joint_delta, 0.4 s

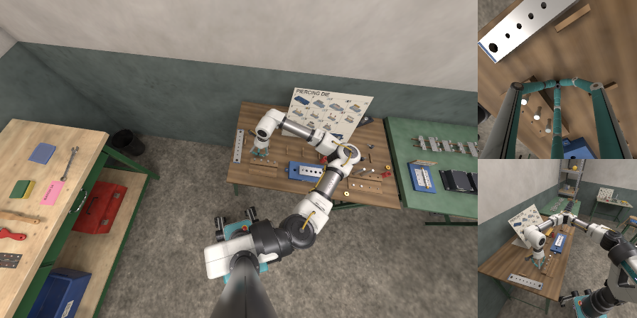R joints 91 60 -84 106 -93 91 -50, 501 -244 17, 0 0 -100, 10 -100 0, 9, tips 0 -10 199, 11 6 199, -10 5 200. Torso joints 257. Base. Camera 138 -24 936, 36 -9 -93, -26 -97 0

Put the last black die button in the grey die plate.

R510517508508511514491491t500507498i492495497m509494496 B500500500
